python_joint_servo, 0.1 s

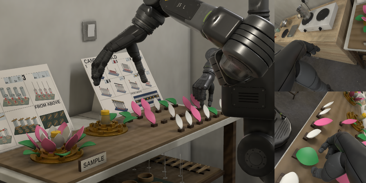R joints 78 93 -92 96 128 -70 -86, 315 -447 61, -3 1 -100, 21 98 0, 24, tips 15 20 124, 15 74 125, 6 43 74, -10 40 66, -21 39 60. L joints 66 119 -28 137 97 -86 57, 242 423 317, 0 0 -100, -87 -50 0, 96, tips 15 12 123, 21 -106 124, 4 -106 125, -13 -107 122, -28 -104 102. Torso joints 316. Base. Camera -321 1409 504, 46 -87 -19, -89 -46 -3
right.servo_j([1.369, 1.615, -1.610, 1.673, 2.229, -1.218, -1.498])
right.gripper.move(0.024)
right.move_thumb(0.015, 0.020, 0.124)
right.move_index(0.015, 0.074, 0.125)
right.move_middle(0.006, 0.043, 0.074)
right.move_ring(-0.010, 0.040, 0.066)
right.move_little(-0.021, 0.039, 0.060)
left.servo_j([1.158, 2.071, -0.492, 2.386, 1.685, -1.505, 0.986])
left.gripper.move(0.096)
left.move_thumb(0.015, 0.012, 0.123)
left.move_index(0.021, -0.106, 0.124)
left.move_middle(0.004, -0.106, 0.125)
left.move_ring(-0.013, -0.107, 0.122)
left.move_little(-0.028, -0.104, 0.102)
torso.move(0.316)
base.move(0.000, 0.000, 0.000)

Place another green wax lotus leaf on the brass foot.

right.servo_j([1.345, 1.611, -1.629, 1.676, 2.226, -1.172, -1.523])
right.move_ring(-0.010, 0.041, 0.066)
right.move_little(-0.021, 0.040, 0.060)
